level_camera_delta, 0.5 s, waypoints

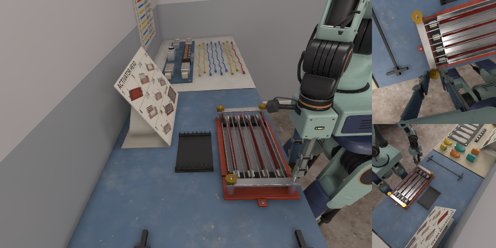R 251 446 421, 0 100 1, 6 -1 100, 29. Base. Camera 564, -5 57 82, 100 8 0

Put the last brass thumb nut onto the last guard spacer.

R503509498500500499491 B500500500
